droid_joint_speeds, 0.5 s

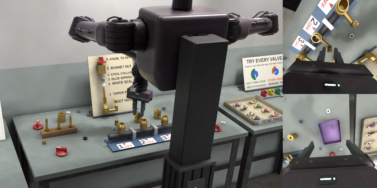R joints 86 78 -103 108 -75 -6 -55, 395 -386 174, 0 0 -100, -10 -100 0, 110. L joints 82 11 -115 106 -66 -14 -48, 322 5 98, -1 0 -100, 79 62 -1, 27. Torso joints 846. Base. Camera -1121 741 896, 82 -42 -40, -43 -90 6

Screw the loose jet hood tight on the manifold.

[0.00, 0.00, 0.00, 0.00, 0.00, 0.00, 0.00, 0.00, -0.17, 0.07, 0.18, -0.03, -0.17, -0.12, 1.94, 0.76, 0.001, 0.000, 0.000, 0.000]
